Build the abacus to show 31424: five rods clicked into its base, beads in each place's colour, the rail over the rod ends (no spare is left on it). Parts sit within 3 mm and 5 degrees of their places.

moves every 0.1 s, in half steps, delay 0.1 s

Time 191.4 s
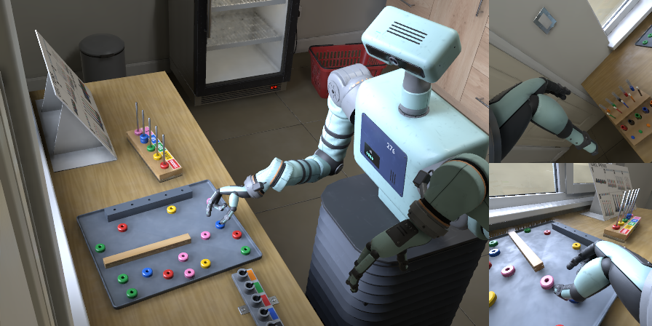C538 R499774535458570443419500559020t513517604i513562605m506537562e582771599 L567680407500600500592500539081t513510603i518411604m503410605e651674405

R499498504
R498500506
hold
R501498502
hold
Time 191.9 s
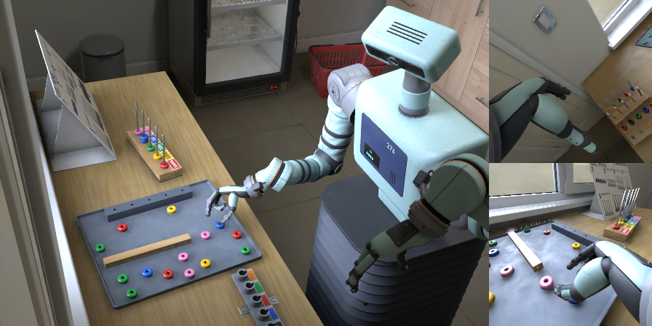C538 R499775536458571443419500559020t513517604i513562605m506537562e582771600 L567680407500600500592500539081t513510603i518411604m503410605e651674405

hold
R489506487
R479516471
R476522468e463500485
R479524473e463498492
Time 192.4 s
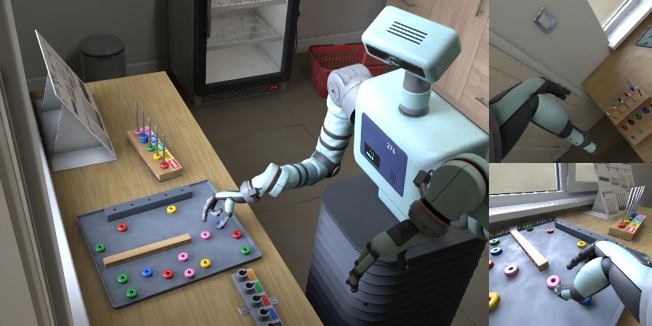C538 R496777531458571443420500559020t513517604i513562605m506537562e579772597 L567680407500600500592500539081t513510603i518411604m503410605e651674406

R487524482e479498494
R494520492
R499510498
hold
